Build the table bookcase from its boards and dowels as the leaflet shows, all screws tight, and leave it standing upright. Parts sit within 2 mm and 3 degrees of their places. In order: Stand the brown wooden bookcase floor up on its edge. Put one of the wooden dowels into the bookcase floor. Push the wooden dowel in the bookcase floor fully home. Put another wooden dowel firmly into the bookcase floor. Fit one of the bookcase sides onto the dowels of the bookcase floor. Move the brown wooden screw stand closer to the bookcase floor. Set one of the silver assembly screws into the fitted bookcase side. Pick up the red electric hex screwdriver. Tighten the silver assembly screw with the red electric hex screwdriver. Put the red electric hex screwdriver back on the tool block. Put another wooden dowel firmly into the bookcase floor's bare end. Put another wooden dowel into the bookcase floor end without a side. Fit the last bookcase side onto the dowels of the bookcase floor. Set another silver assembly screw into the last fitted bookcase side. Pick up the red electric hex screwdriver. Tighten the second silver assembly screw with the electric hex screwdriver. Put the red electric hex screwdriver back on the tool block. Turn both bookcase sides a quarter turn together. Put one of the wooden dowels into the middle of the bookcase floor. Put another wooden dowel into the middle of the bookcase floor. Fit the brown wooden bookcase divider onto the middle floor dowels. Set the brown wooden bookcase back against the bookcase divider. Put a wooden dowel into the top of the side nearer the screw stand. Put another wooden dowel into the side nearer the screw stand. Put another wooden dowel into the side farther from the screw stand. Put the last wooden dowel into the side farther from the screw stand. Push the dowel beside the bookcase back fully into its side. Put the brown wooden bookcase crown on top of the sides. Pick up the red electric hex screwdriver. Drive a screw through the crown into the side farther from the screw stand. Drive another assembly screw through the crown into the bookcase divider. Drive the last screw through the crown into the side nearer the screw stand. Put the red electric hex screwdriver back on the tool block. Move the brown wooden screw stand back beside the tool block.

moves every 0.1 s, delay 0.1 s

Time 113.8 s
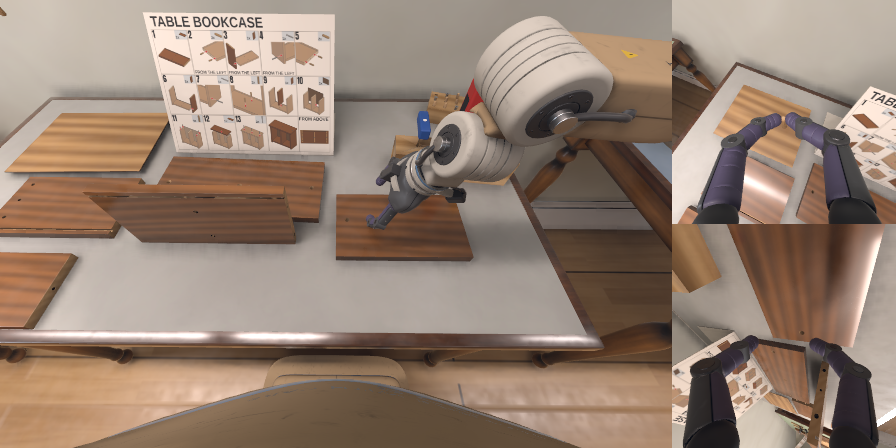C556 R519597330469586541473534410055t500464646i500536647e592533301 L361539383478573565590489543003t500509646i500490646e396503287 E501555

R491502496497495508500t500519495i500471492 L509528473493493484500
R491502496497495508500t500507499i500490498 L509530472492493484500
R491502496497495508500t500519495i500475492 L508530472492494484500
R491502495497496508500t500492503i500513504 L507530473492494484500
R491502495497496508500 L507529474492493484500
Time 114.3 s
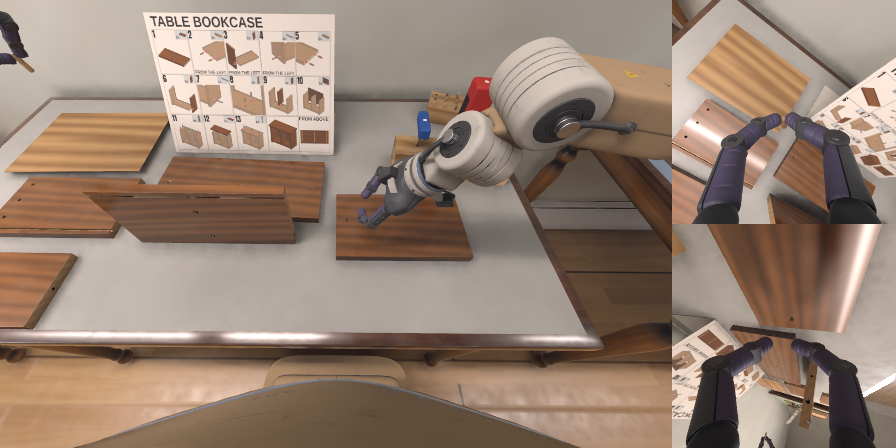C556 R513599328454583533477525406014t500482643i500512642e598539299 L365555369493585553577471556003t500509646i500490646e385507282 E501555

R491503496497495508500 L508529474492493484500
R491503496497495509500 L508530473493494484500
R491502496497496509500t500499500 L508530473493494484500e485513492
R491502496498496508500 L507530474492493484500e487512490
R491502496498495508500 L507529474492493484500e488513491
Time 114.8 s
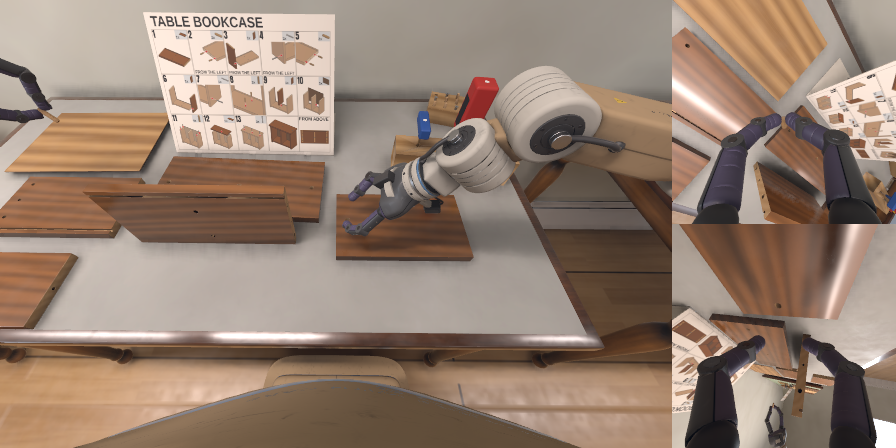C556 R507601326440576525481517403044t500470646i500530647e602547297 L369572356513590541559460570003t500509646i500490646e376514276 E501555

R491502496497495508500 L508529474493494484500
R491503496497496508500 L507530473492493484500
R491503496497496508500 L507530474492493484500
R491502496497495508500 L507530474493493484500
R491502496497495508500 L507530474493494484500
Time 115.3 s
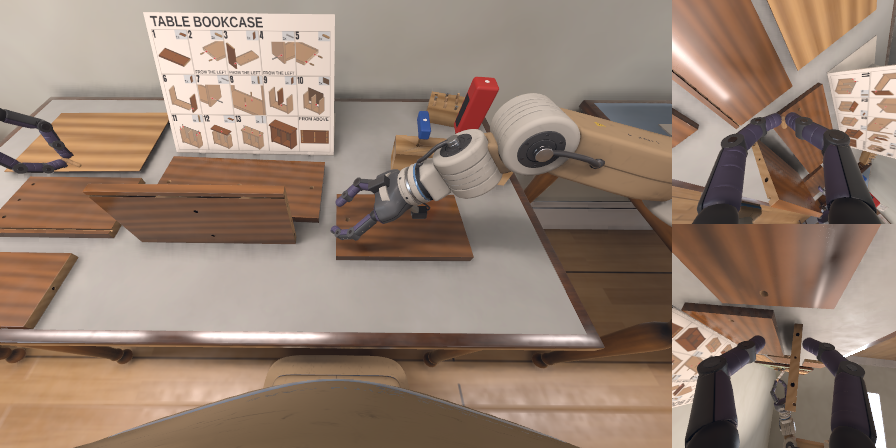C556 R501603324429568515488509401044t500470646i500530647e603554295 L373589343534588532536456582003t500509646i500490646e369524269 E501555

R491502496497496508500 L507528475493494485500
R491502496497496508500 L507529475493493485500
R491503496497496508500 L507530473493493484500
R491503496498496508500 L507528475493494484500
R491502497498496508500 L506527477493494485500
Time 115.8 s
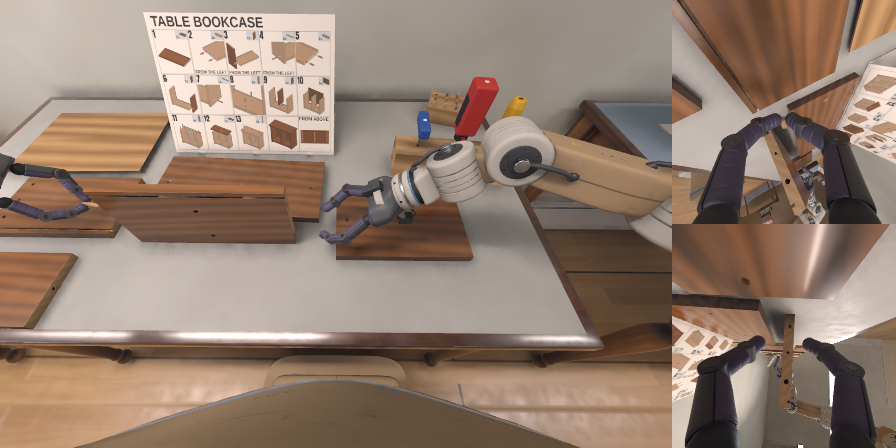C556 R496604323419558505495502400044t500470646i500530647e602560294 L376605330555579526514461591003t500509646i500490646e365534264 E501555

R491501497498497507500 L507523480495494488500
R490501498499498504500 L510517484496496491500
R489500498 L514510489498497494500
R490499498 L515504494499498497500
R493499499 L514499497
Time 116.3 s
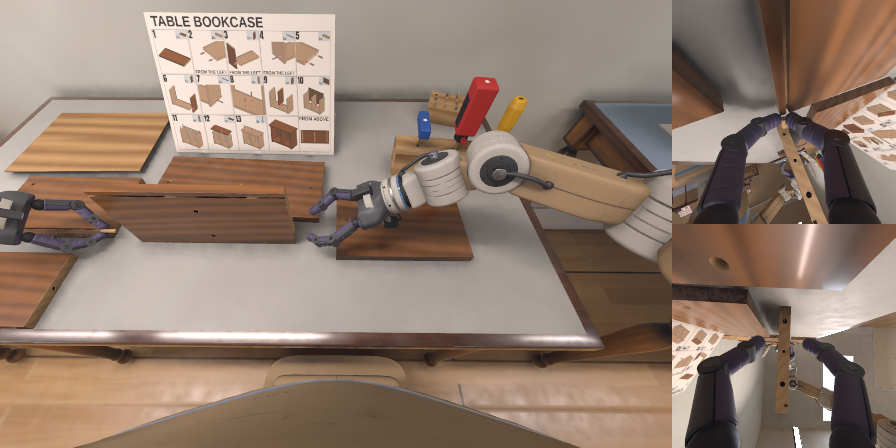C556 R490605322415553502498500400044t500470646i500530647e599563294 L382614323565572525501466594003t500509646i500490646e362540258 E501555

L510498499
R500498499500500500500
R501498499
hold
hold
hold
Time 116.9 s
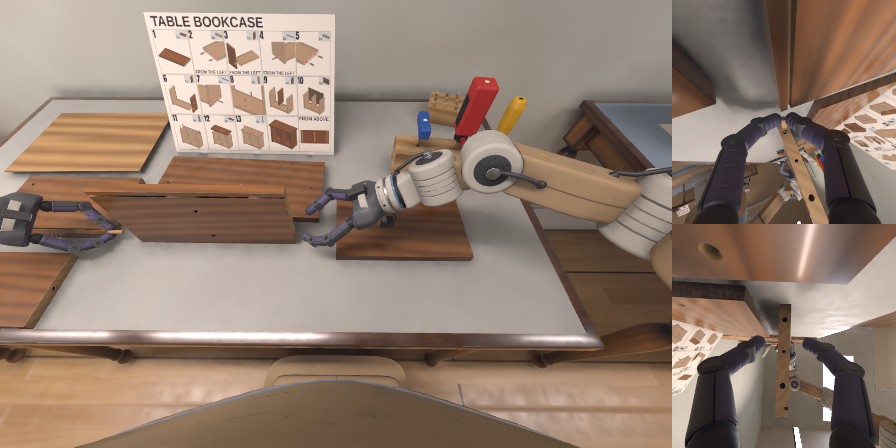C556 R489605322415553501498500400044t500470646i500530647e597563295 L384614323565572525501466594003t500509646i500490646e362540257 E501555

hold
R492499499
R481499499
R473499499
R470498500
R470498500
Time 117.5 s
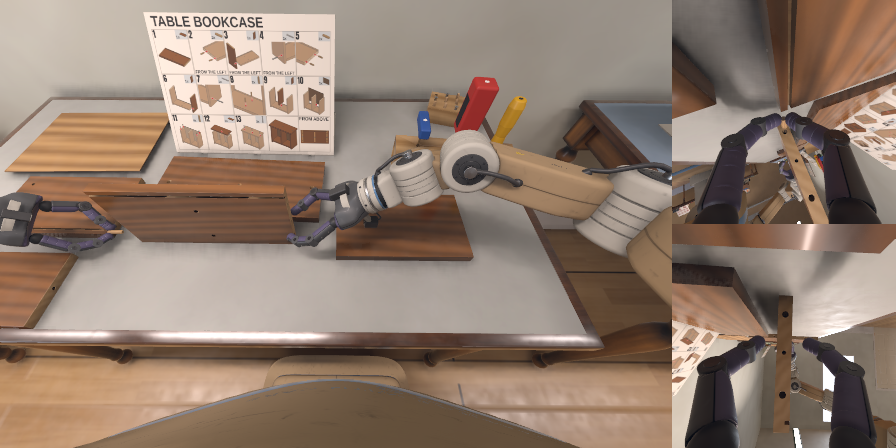C556 R478605322415553501499500400044t500470646i500530647e588564297 L384614323565572525501466594003t500509646i500490646e362540257 E501555

R472499499
R477499499
R481498499
R484498499
R486498499
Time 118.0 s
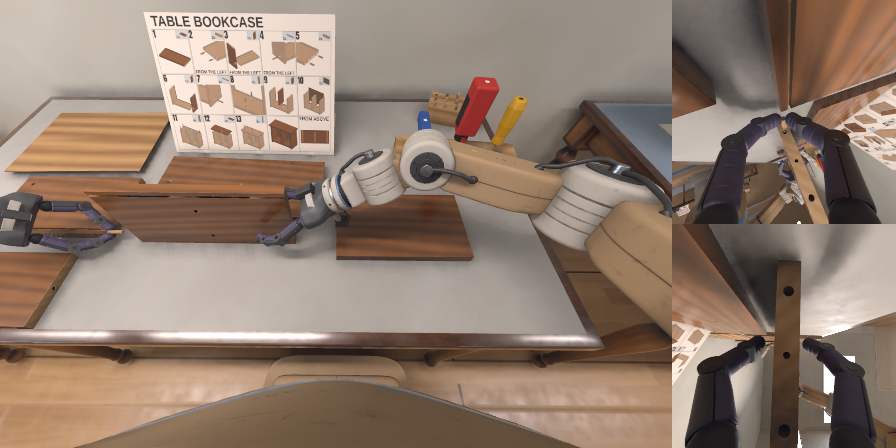C556 R466605322415553501499500400044t500470646i500530647e576564299 L384614323565572525501466594003t500509646i500490646e362540256 E501555

R490498499
R494499499
hold
R500499499
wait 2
Rt500506500i500494500
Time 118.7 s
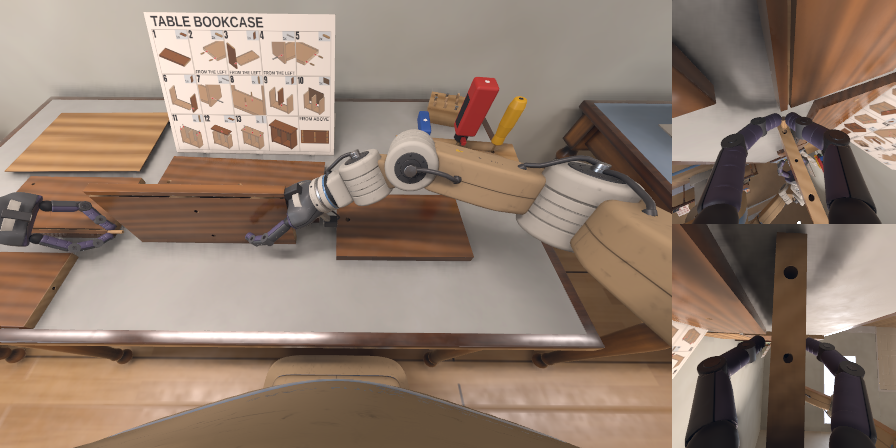C556 R462605322415553501498500400044t500470646i500530647e573564300 L384614323565572525501466594003t500509646i500490646e362540257 E501555

hold
Rt500506500i500494500
Rt500506500i500494500
Rt500506500i500494500
Rt500506500i500494500
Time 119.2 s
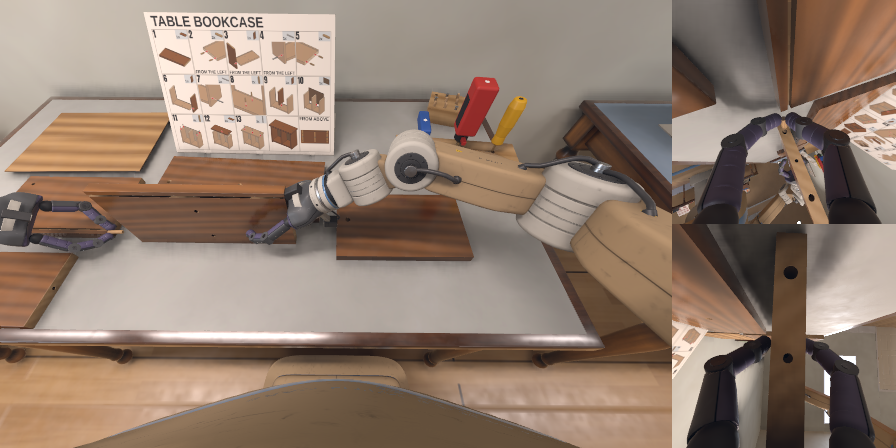C556 R462605322415553501498500400026t500479646i500521647e573564300 L384614323565572525501466594003t500509646i500490646e362540257 E501555

Rt500506500i500494500
Rt500506500i500494500
Rt500506500i500494500
Rt500502499i500497499
Rt500516492i500475488
Rt500530481i500457470
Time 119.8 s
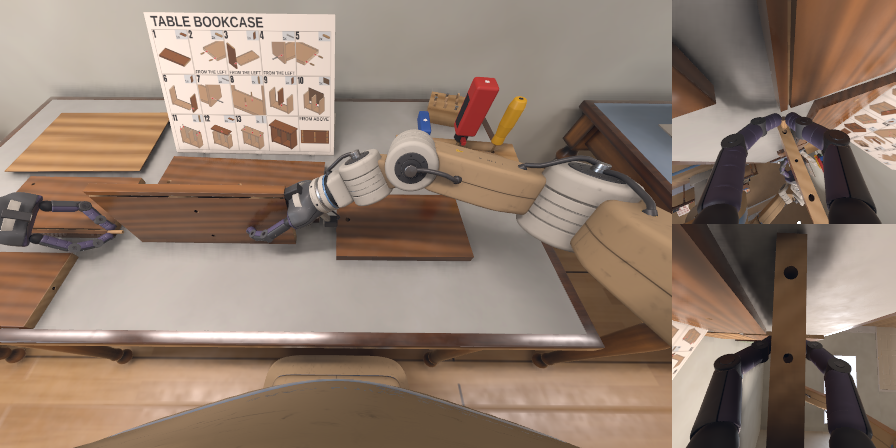C556 R462605322415553501498500400013t500486646i500516647e573564300 L384614323565572525501466594003t500509646i500490646e362540257 E501555

Rt500539472i500448455
Ri500449456
Ri500449457
Rt500537474
hold
hold
hold
R502497499
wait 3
L506498498500501501500
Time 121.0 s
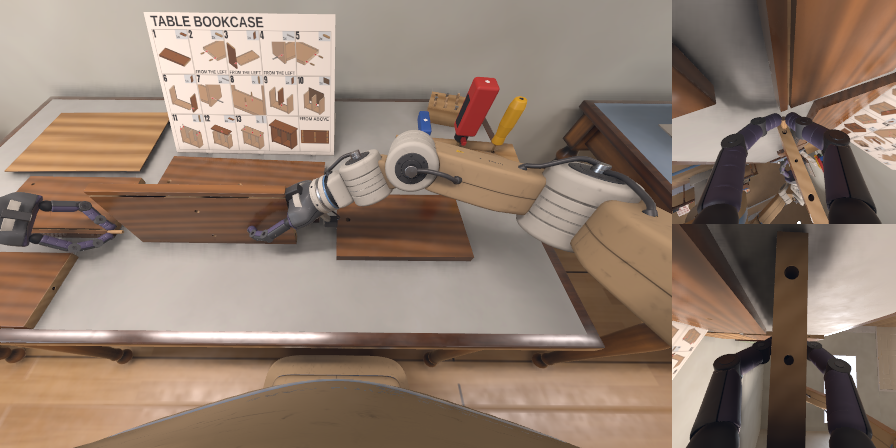C556 R462605322415553502498500400011t500488645i500515646e573564299 L384614323565572525501466594003t500509646i500490646e362540256 E501555

L512498498
L514498499500500502500
L513498499
L511498499
L509498499
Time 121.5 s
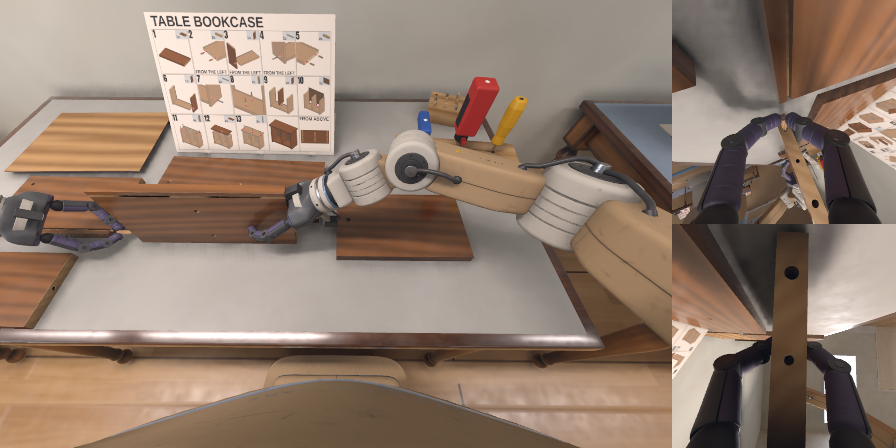C556 R462605322415553501498500400011t500488645i500515646e573564300 L390614323563574525503466594003t500509646i500490646e361540254 E501555

L507498499
L505498498
hold
L502498499
hold
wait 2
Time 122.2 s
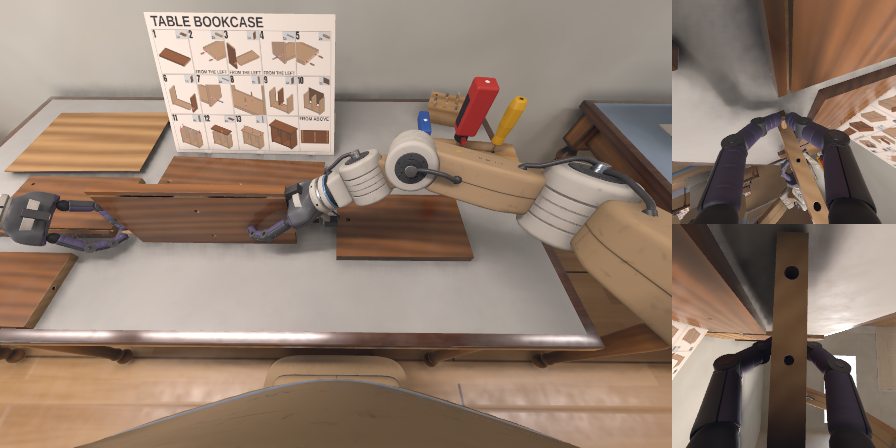C556 R462605322415553501498500400011t500488645i500515646e573564300 L392614323563573525503466594003t500509646i500490646e361540253 E501555

hold
hold
L500499498
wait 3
L502498499t500488494i500515493
L503498499500500501500t500482491i500524488
L503498499t500481490i500526486
L503498499
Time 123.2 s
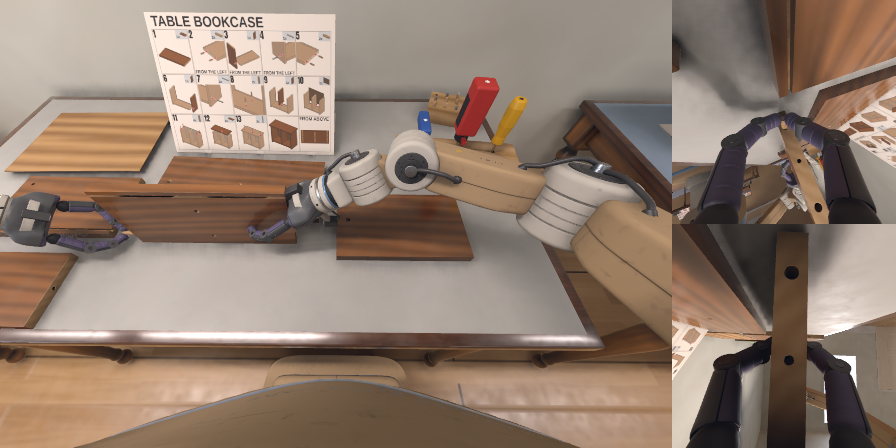C556 R462605322415553501498500400011t500488645i500515646e573564300 L392614323563574525503466594001t500508645i500490646e361540253 E501555

L503498499i500527486
L504499499
L504499499
L504498499501500500500
L505498499
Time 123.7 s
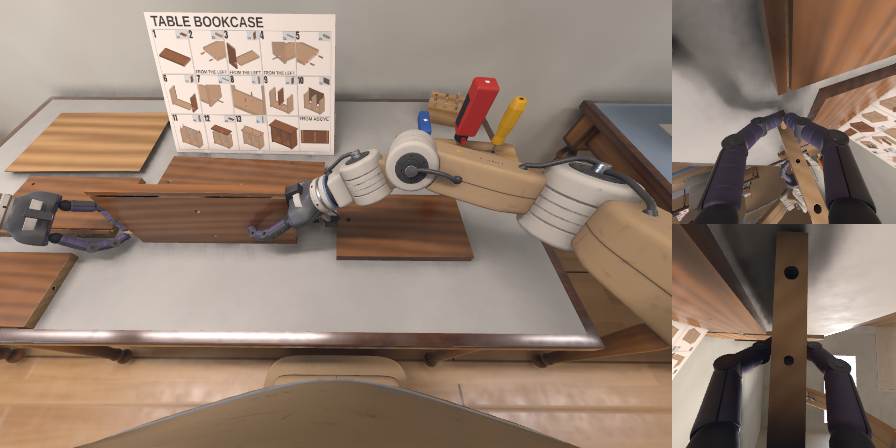C556 R463605322415553501498500400011t500488645i500515646e574564300 L393614323563574525503466594001t500508645i500490646e361540253 E501555

L505499499
R501498499 L501498499500500500500
hold
hold
hold
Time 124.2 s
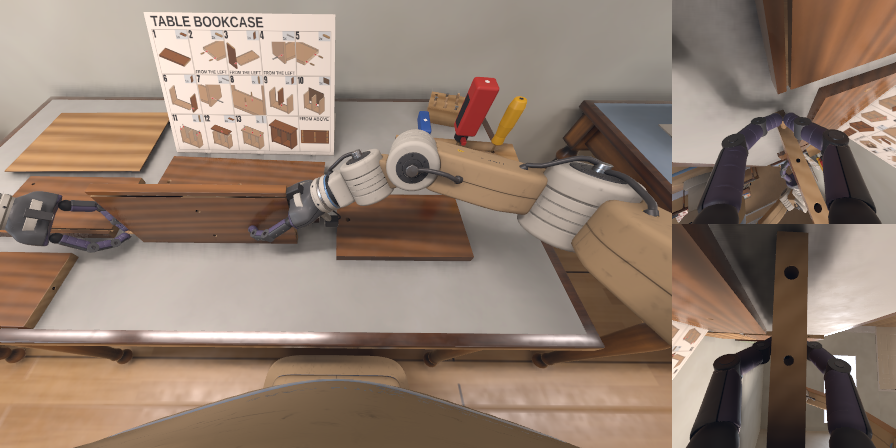C556 R463605323415553501498500400011t500488645i500515646e574564300 L393614323562574525503466594000t500507645i500491646e361540252 E501555

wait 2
L499499498
L497499499
Ri500448456 L493499499
L491499500t500487493i500522487
L491498499t500488494i500521488
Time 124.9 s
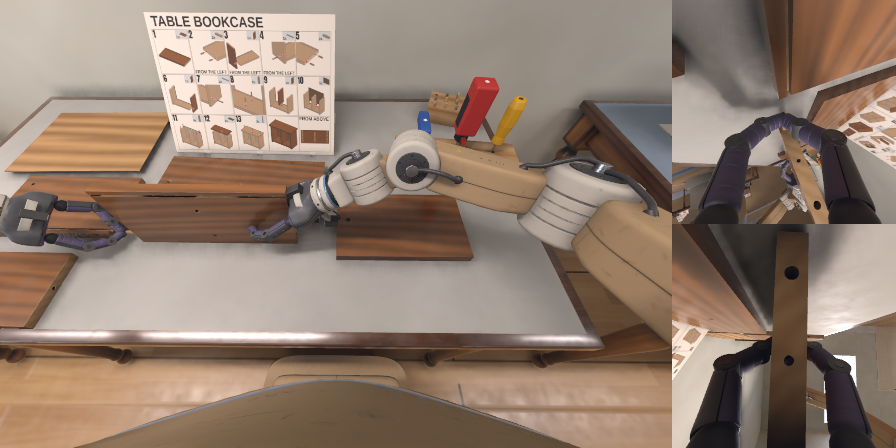C556 R463605323415553501498500400011t500488645i500515646e574564299 L389614323563574525503466594000t500504643i500495645e361540253 E501555

L494498499t500486493i500523486
L497498499i500524486
Lt500485492
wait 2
Lt500489494i500519489
Lt500501498i500505496
Lt500511501i500491500
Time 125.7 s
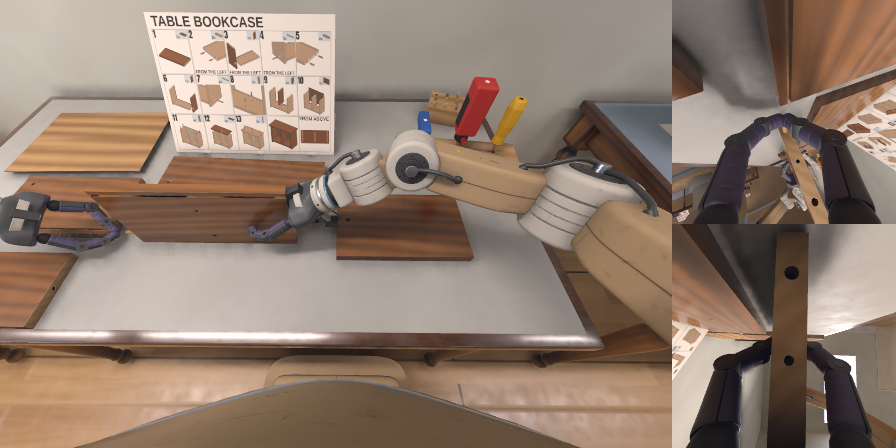C556 R463605323415553501498500400011t500488645i500515646e574564299 L388614323563574525503466594000t500505644i500494645e361540254 E501555

Lt500514502i500488502
Lt500511502
Lt500505501
L500498499i500498500
L498498499500499501500
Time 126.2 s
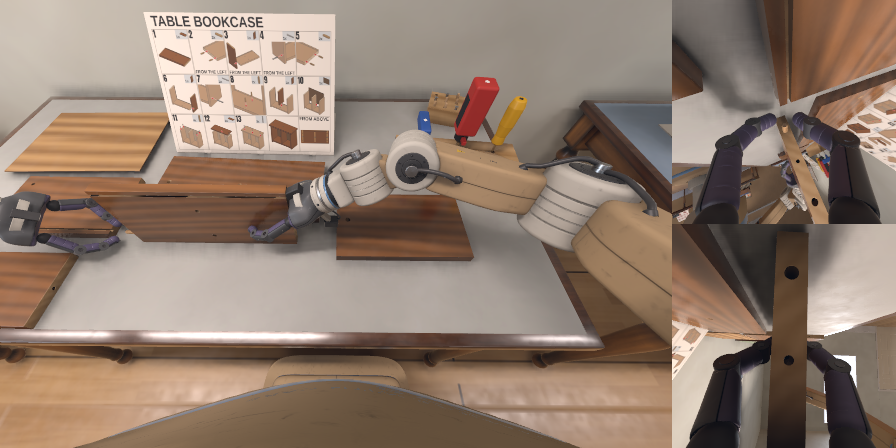C556 R463605323415553501498500400011t500488645i500515646e574564299 L387614323563574525503466594019t500518646i500483647e361540254 E501555

L499498500501499503500t500499501
L501497500501498506500t500499500
L502496501501497508500t500499500i500501500
L503496501502496509500t500499500
L503496502502495510500
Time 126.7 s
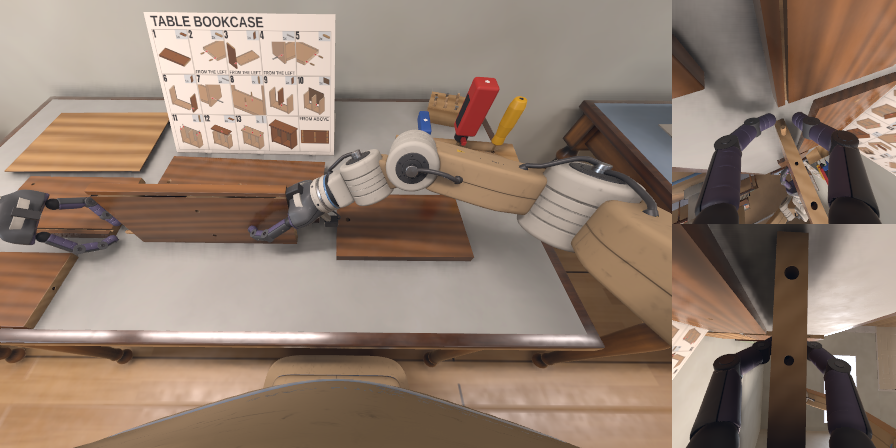C556 R463605323415553501498500400011t500488645i500515646e574564299 L387613324555579528502465593018t500518646i500483647e360539250 E501555

L503496502502495512500
L504496502503495513500
L504496503503494513500
L504496503503494512500
L504496502502495512500
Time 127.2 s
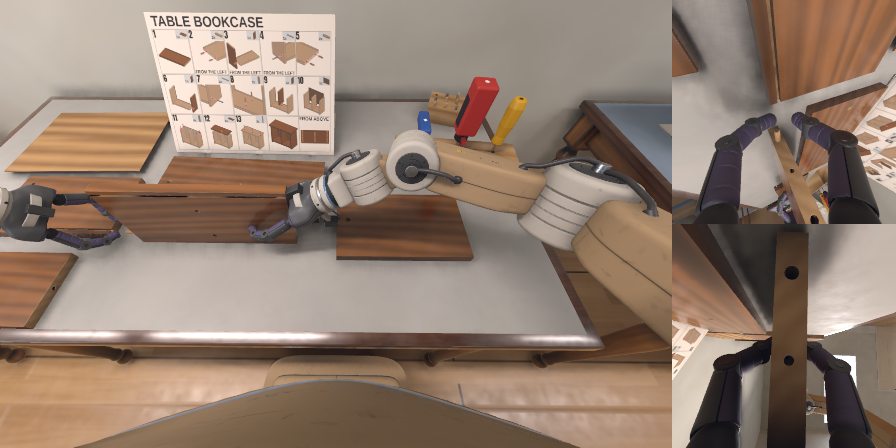C556 R463605323415553501498500400011t500488645i500515646e574564300 L388613326533587537501461592017t500517646i500484647e359538247 E501555

L504496502502496510500
L503497502502496509500
L503497501501497508500
L504497500501497506500
L505498500501498504500
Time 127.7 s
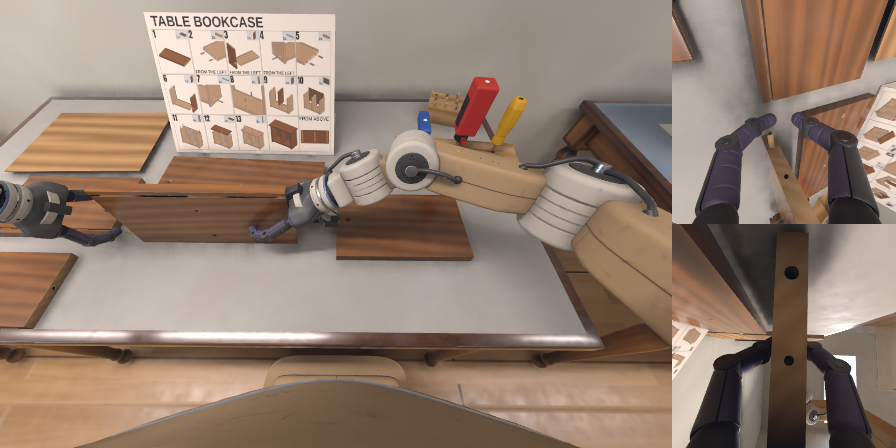C556 R462605323415553501498500400011t500488645i500515646e573564300 L388612327515590541502458591017t500517646i500484647e360538249 E501555

L507498499
L506498499
hold
hold
hold
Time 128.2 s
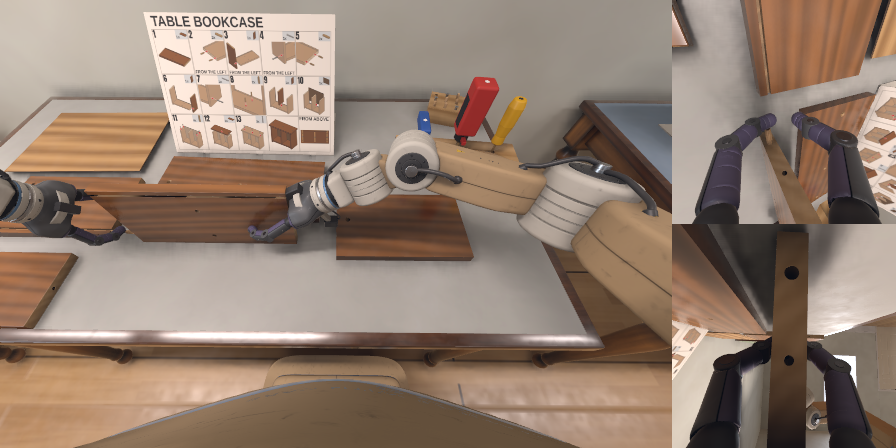C556 R462605323415553501498500400011t500488645i500515646e573564300 L390612328513590542502458591017t500517646i500484647e360538250 E501555

L503498499
R500498499 L505498499
R499498499 L505498499
L505498499
R499498499 L506498499
L507498499
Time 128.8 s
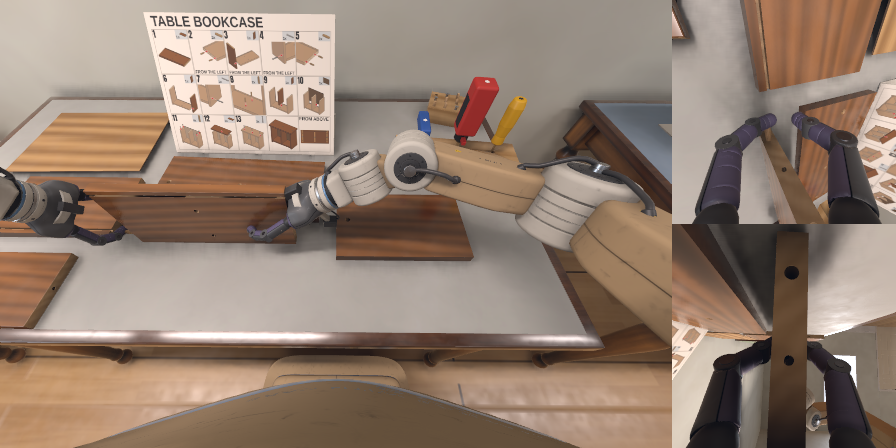C556 R462605323415553501498500400011t500488645i500515646e573564300 L392612328512590542501458591016t500517646i500484646e360538251 E501555

R499498498 L508498499
R498499498t500536475i500448455 L509498500
R496499498 L510498500
L511498500i500498501
R495498498 L511498500
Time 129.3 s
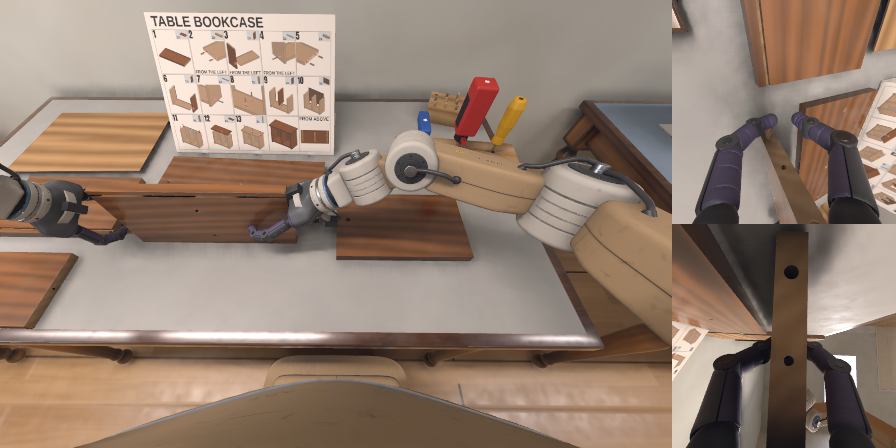C556 R462605323415553502498500400011t500488645i500515646e573564300 L393612328511590542502458591015t500517646i500485646e360538252 E501555

R494498498 L512498500
L513498500i500497501
R493498498t500537474i500449457 L514498500
L515499500i500496502
R494500498 L508502499i500493503
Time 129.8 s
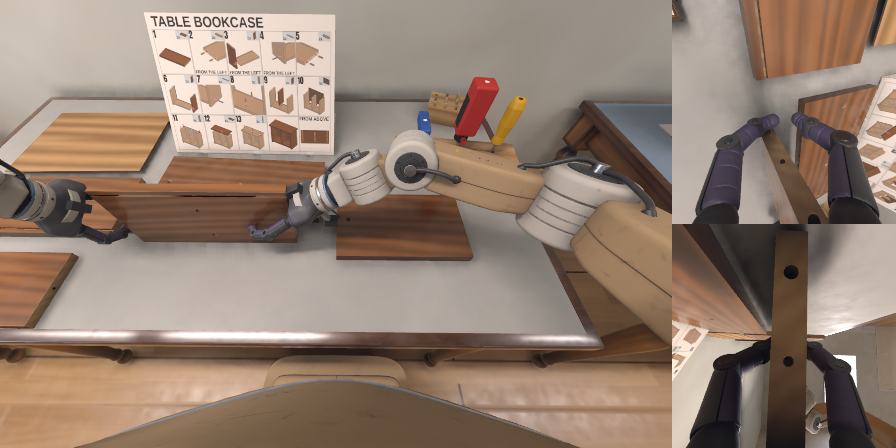C556 R461605323415552501499500400011t500488645i500515646e572564300 L397611328512590542502458590012t500517646i500488645e361538254 E501555

L507501499i500491504
R495499498 L509501499i500490504
L510501499i500489504
R494498498 L512501500i500488504
R493498498 L514501500i500487504
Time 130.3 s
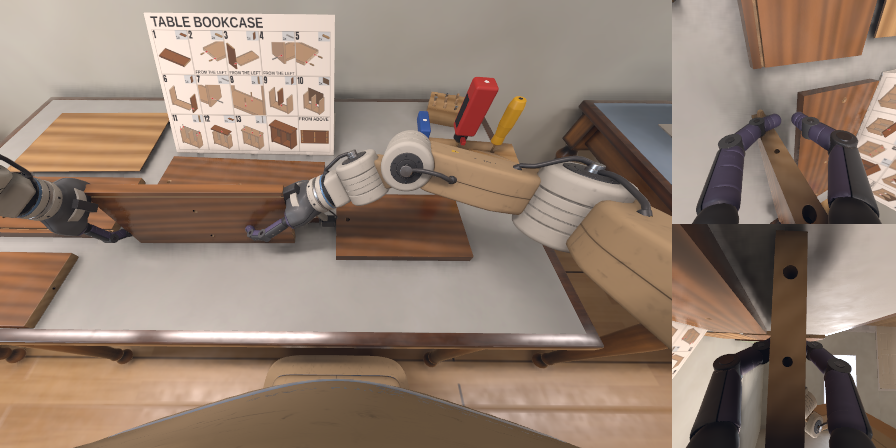C556 R461606323415552501498500400010t500488645i500515646e572564300 L397611328512590542502458591011t500517646i500489645e361538255 E501555

L515501500i500486505
R491498497 L516501499i500485505
L517501499i500484505
R501498498500500500500 L501498499500500500500i500483504
hold
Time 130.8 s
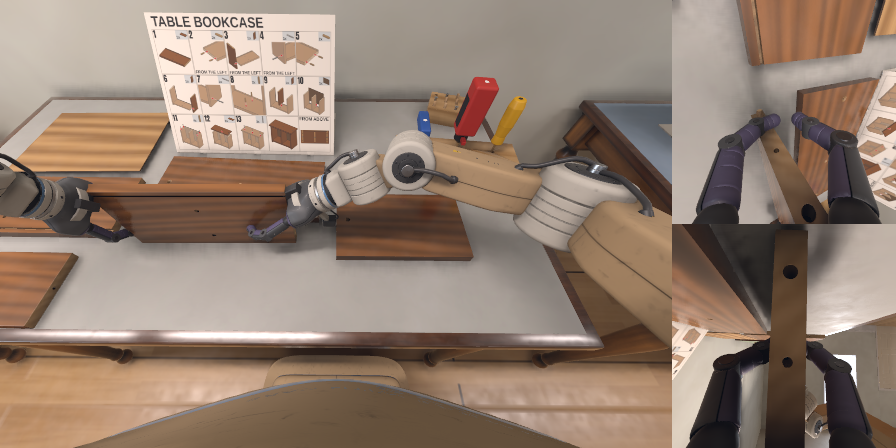C556 R462605323415552501498500400010t500488644i500515645e573564300 L398611328512590542502458591013t500517646i500488646e361538255 E501555

R498499498 Li500484503
hold
Li500487503
hold
R499498497 L500502497i500488503
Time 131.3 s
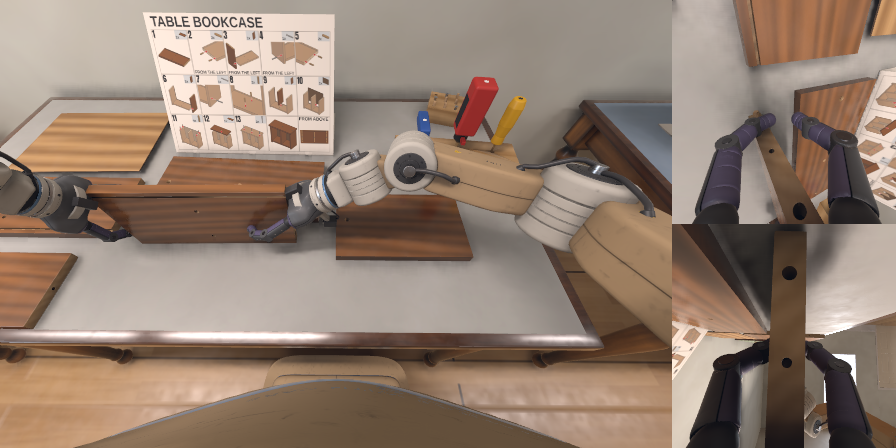C556 R462605323415552501499500400010t500488645i500515645e573564299 L398610329511590542502458591018t500517646i500483647e361538255 E501555

L496503497
L491504496
R500498498 L485505495i500489502
R502498498 L483505495
L486504495
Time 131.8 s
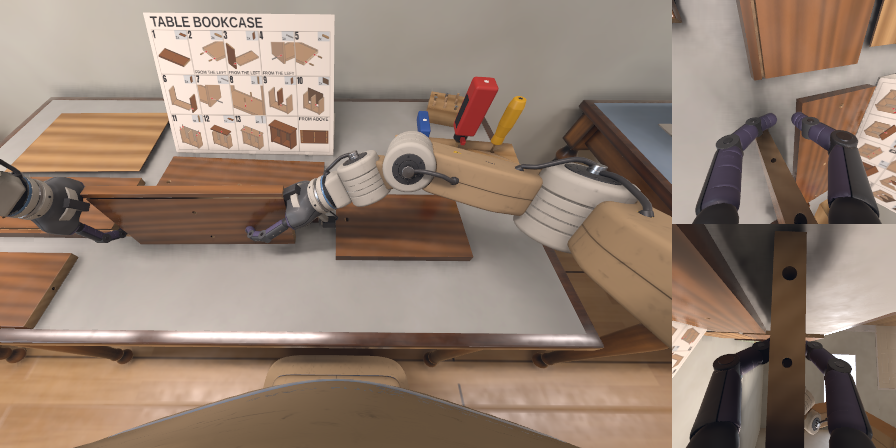C556 R461605322415552501499500400010t500488645i500515646e573564299 L392611328512590541502458591021t500517646i500479648e360538251 E501555

L492501497i500497500
L497499498i500507498
L500498499i500510498
Li500508498
hold
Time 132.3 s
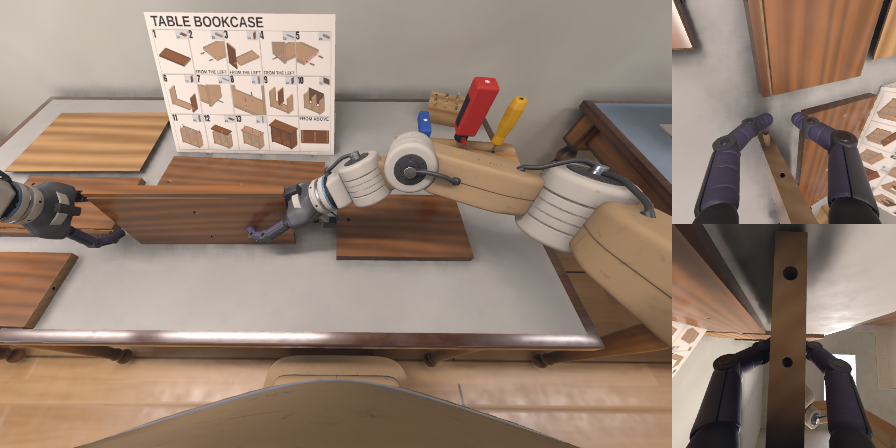C556 R462605322415552501498500400010t500488645i500515646e573564299 L390612327511590542502458591019t500517646i500482647e360538250 E501555

hold
L502497499500499499500
L504497498
L505497498
L505498499
L504498499
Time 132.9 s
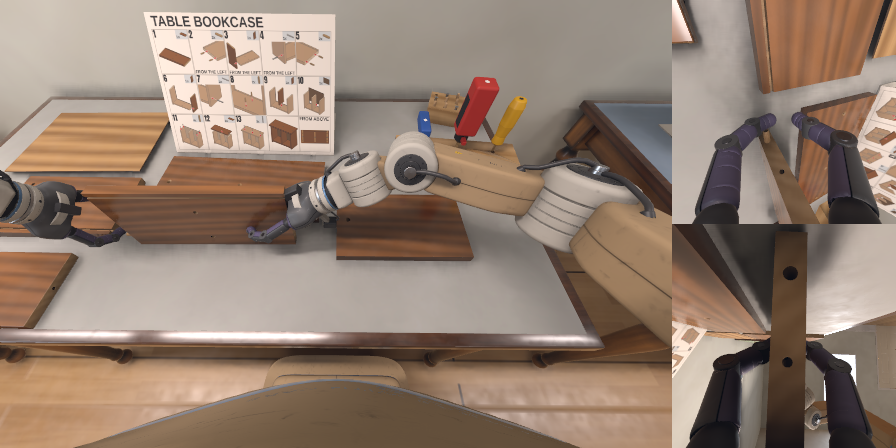C556 R462605322415552501498500400010t500488645i500515646e573564299 L391611327512590542501458591017t500517646i500483647e360538250 E501555

hold
hold
hold
L502499499
R500498499 L504498499
L506498499
